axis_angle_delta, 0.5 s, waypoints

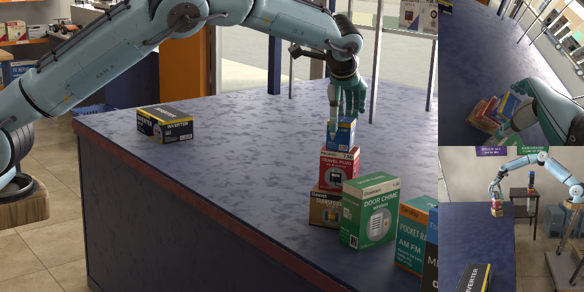R 968 -210 255, 0 0 -100, 83 56 0, 95, tips 15 -8 124, 22 102 125, 4 102 126, -13 103 122, -28 101 104. Camera -34 -1218 651, 53 79 -31, 83 -55 0

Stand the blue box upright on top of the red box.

position: -3.9 0.8 9.4; gripper: 9.6; thumb: 0.0 0.0 0.0; index: 0.0 0.0 0.0; middle: 0.0 0.0 0.0; ring: 0.0 0.1 0.0; little: 0.0 0.1 0.0
